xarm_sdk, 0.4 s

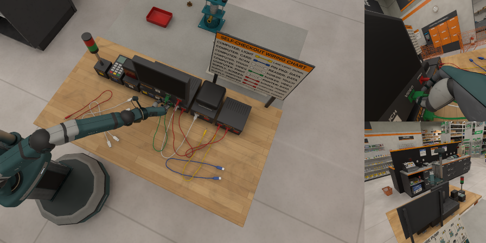R 576 699 989, -2 89 -45, 100 2 0, 6, tips 16 32 124, 16 61 125, 7 45 63. Base. Camera 880 264 2088, -15 31 -94, 91 43 0
arm.set_servo_cartesian([576.1, 699.4, 989.2, 179.9, -63.2, 91.4])
arm.set_gripper_position(51)
arm.move_thumb(16.0, 32.3, 123.8)
arm.move_index(15.9, 61.1, 124.9)
arm.move_middle(6.5, 44.9, 62.8)
base.move(0.0, 0.0, 0.0)

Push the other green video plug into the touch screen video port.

arm.set_servo_cartesian([574.2, 702.1, 989.0, 179.9, -63.2, 91.9])
arm.set_gripper_position(0)
arm.move_thumb(17.1, 50.3, 117.8)
arm.move_index(18.4, 43.2, 117.9)
arm.move_middle(6.5, 44.3, 62.4)
